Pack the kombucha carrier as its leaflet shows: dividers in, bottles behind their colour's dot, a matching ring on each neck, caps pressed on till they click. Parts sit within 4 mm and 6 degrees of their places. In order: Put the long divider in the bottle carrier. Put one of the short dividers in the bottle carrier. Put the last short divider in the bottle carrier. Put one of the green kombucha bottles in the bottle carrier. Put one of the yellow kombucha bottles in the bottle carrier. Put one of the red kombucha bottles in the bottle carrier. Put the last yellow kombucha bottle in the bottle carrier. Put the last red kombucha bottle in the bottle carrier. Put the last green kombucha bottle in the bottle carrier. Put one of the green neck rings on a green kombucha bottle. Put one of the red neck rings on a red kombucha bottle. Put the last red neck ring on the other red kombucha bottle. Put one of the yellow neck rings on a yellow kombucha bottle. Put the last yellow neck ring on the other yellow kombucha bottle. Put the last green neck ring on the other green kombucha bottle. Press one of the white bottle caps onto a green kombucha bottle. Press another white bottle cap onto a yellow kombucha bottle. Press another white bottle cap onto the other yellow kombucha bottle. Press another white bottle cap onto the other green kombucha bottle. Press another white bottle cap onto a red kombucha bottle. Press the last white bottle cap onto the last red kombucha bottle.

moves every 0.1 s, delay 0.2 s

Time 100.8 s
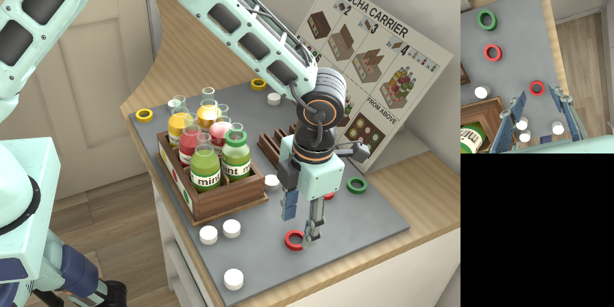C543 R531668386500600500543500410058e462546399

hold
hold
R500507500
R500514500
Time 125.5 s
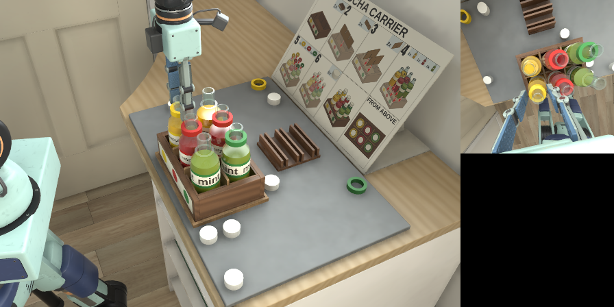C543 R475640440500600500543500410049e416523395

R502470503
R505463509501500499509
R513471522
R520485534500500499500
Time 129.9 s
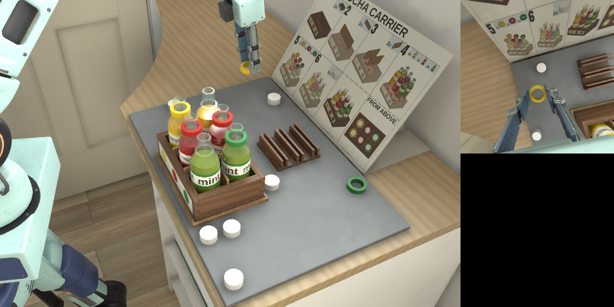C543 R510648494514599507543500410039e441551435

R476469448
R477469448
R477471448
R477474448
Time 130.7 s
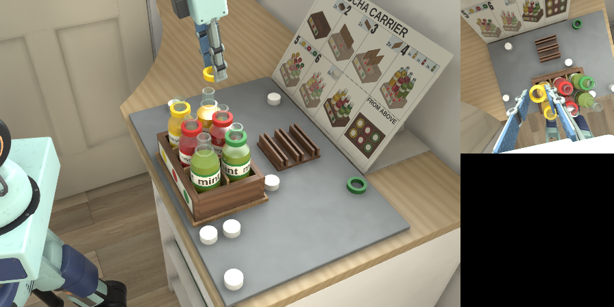C543 R491625451514599507543501410039e417524398

R499507497
R500503500
R500500500
hold
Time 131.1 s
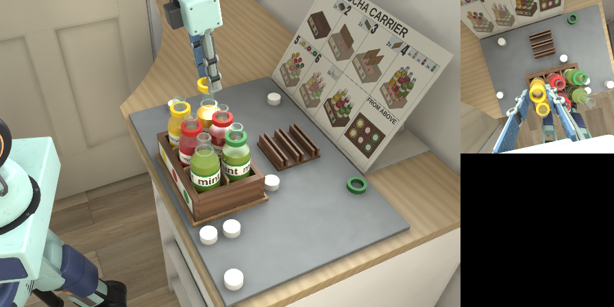C543 R489628446513599506543500410039e415523394

hold
R500501501
R500502501
R500504502
R501505501
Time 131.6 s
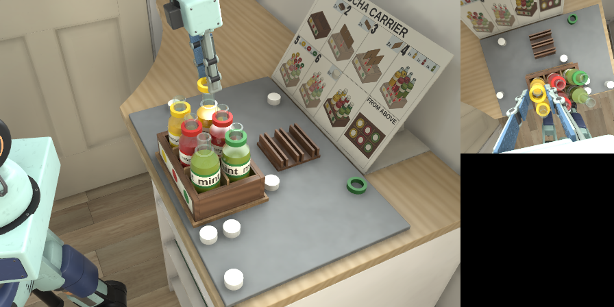C543 R489628446513599506543500410039e415523395

R501506501
R500506500
R500505500
R500505500
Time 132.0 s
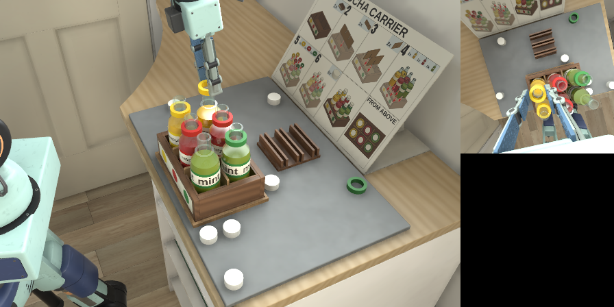C543 R489630447513599506543500410039e416523396

R500505500
R500506500
R500505500
R500505500
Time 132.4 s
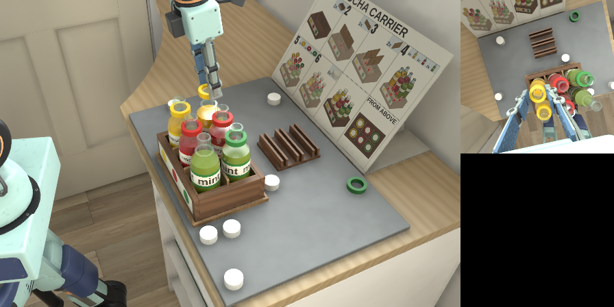C543 R489633447513599506543500410039e417523396

R500505500
R500505500
R500505500
R500506500
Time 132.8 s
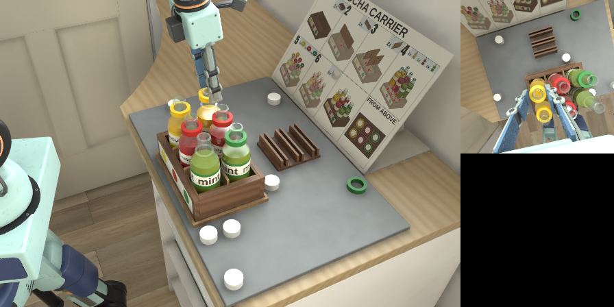C543 R489635447513599506543500410039e417524397

R500506500
R499505500
R499504500
R500504500
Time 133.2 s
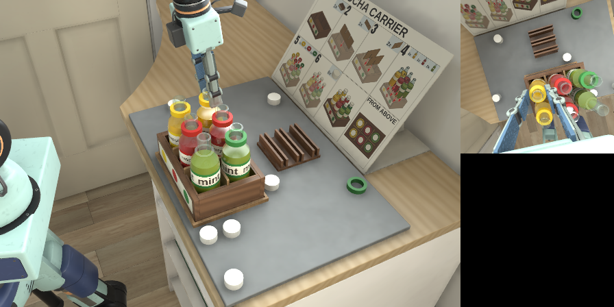C543 R489637447513599506543500410039e418524398

hold
R500501500
hold
hold
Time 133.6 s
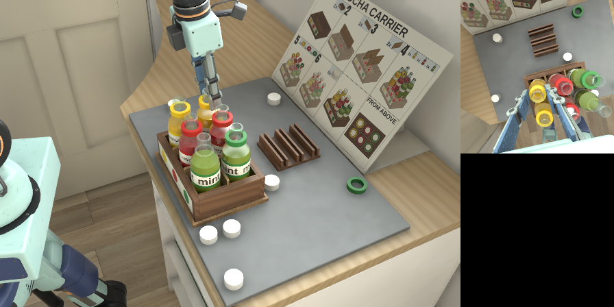C543 R489639447513599506543500410039e418524399

R500500500500500500514
R500500500500500500510
hold
hold
hold
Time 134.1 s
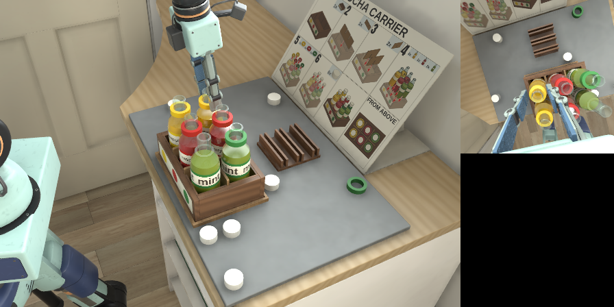C543 R489639447513599506543500410049e418524399

hold
R500492500
R501482500
R506473498
R513472495500500500509
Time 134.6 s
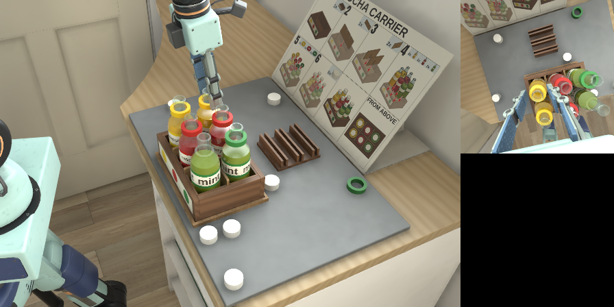C543 R489636447513599506543500410049e418524398

R530484490
R545500486500500501500
R553516483
R555523482499500501500e539518524
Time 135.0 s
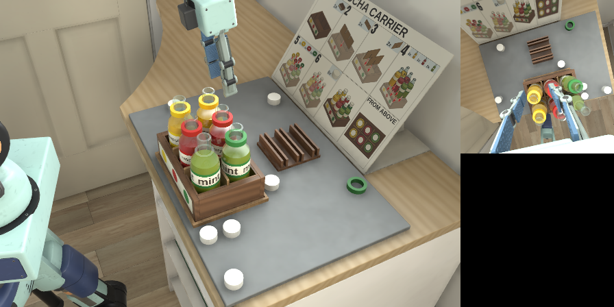C543 R498627444513599506543500410058e418524397

R554527481
R554528482500500500500
R554528482500500500500
R555528482500500500500
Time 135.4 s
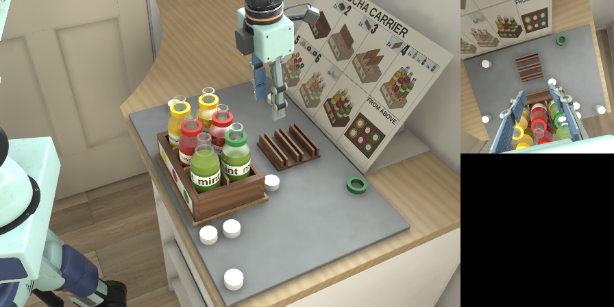C543 R521637436511599505543500410058e435531406

R554528483
R554529482500500500500
R553530482
R549532484
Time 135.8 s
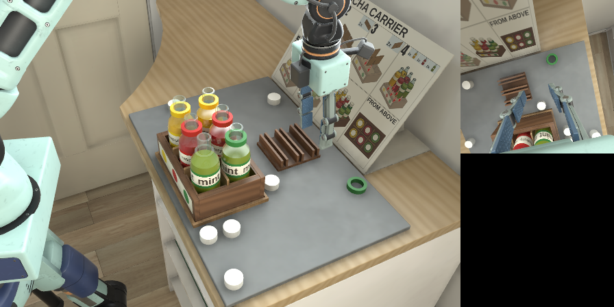C543 R545649429509599505543500410058e456545410

R540533487500500499500
R529531491
R516525496
R506516499
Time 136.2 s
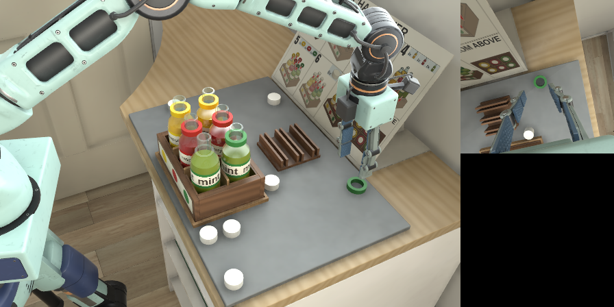C543 R564663422508600504543500410058e474565408

R501507501
R500503500
hold
hold
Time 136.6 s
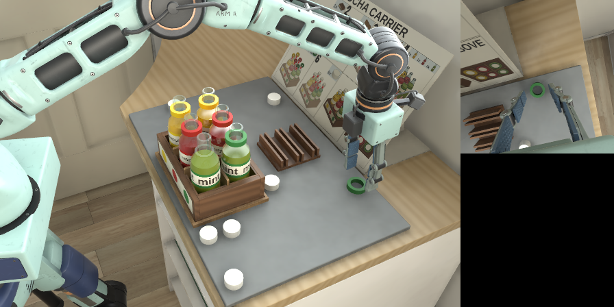C543 R567669421509600504543500410058e478571407

hold
R500507500
R501514500
R501515500
R500511500500500500474
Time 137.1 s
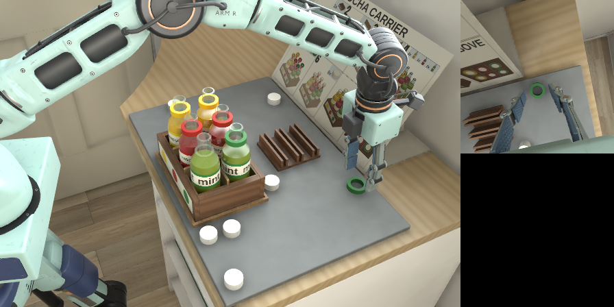C543 R567669421509599504543500410058e478571407

R499506500
R500503500
hold
hold
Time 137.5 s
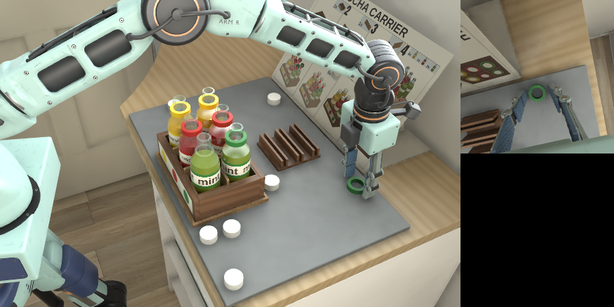C543 R567675422509600504543500410050e479574407

hold
R500492500
R499482500500500500490
R496465500
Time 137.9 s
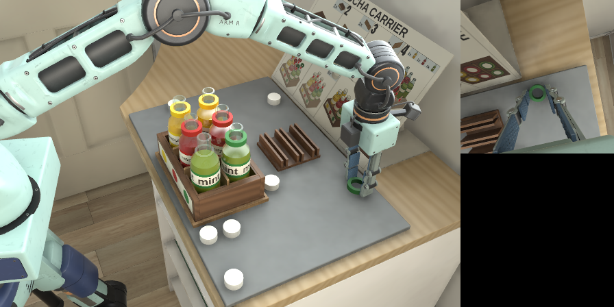C543 R567675422509600504543500410039e479574407

R490453499e484473502
R477448497
R464452496
R455459494
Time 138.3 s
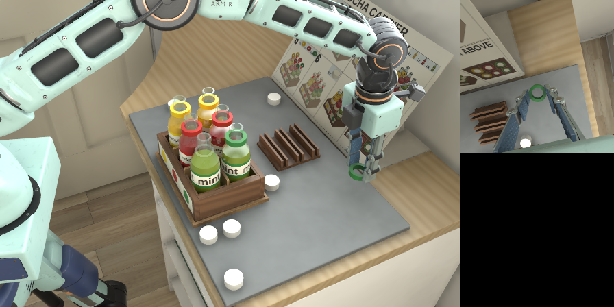C543 R565661421509599505543500410039e475566407

R449466494
R445471494
R443474493
R443475493
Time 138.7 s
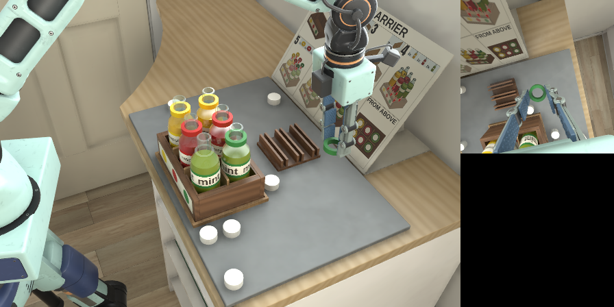C543 R547643419510599505543500410039e457545405

R442475493
R442474493
R443475492
R443479492
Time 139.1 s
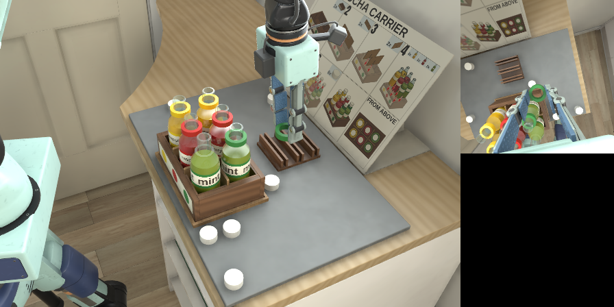C543 R523632416510599505543500410039e435529398

R444485493
R453497494
R466509495
R482515498
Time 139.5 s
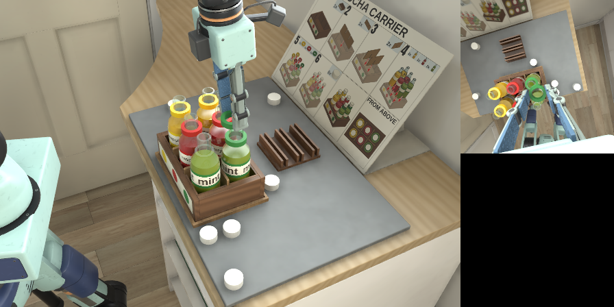C543 R498623412510599505543500410039e413522385

R493514500499500501500
R499508500
hold
hold
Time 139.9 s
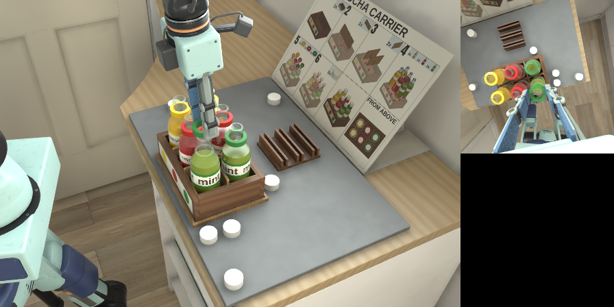C543 R488628411509599504543500410039e407521381

hold
hold
R500501500
R499503501
R499505501
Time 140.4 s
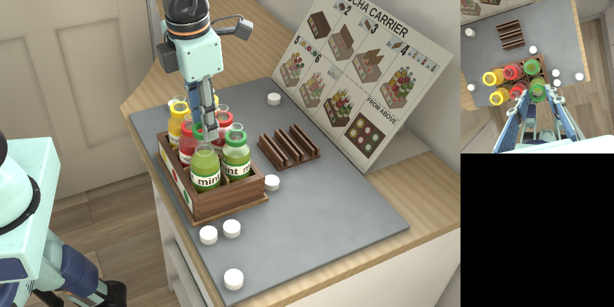C543 R488628411509600504543500410039e407521381

R500506501
R500506500
R500506500
R500506500
